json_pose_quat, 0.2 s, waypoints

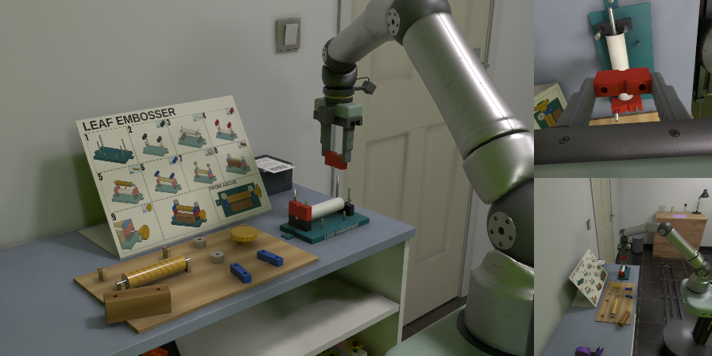R 626 -255 169, 0 1 -100, -100 7 0, 57. Base. Camera -312 778 576, 71 -63 -32, -66 -75 0
{"arm": {"position": [0.626, -0.255, 0.169], "rotation": [0.001, -0.681, 0.732, 0.004], "gripper": 0.057}, "base": [0.000, 0.000, 0.000]}

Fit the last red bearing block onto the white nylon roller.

{"arm": {"position": [0.633, -0.286, 0.164], "rotation": [0.001, -0.700, 0.715, 0.001], "gripper": 0.047}}
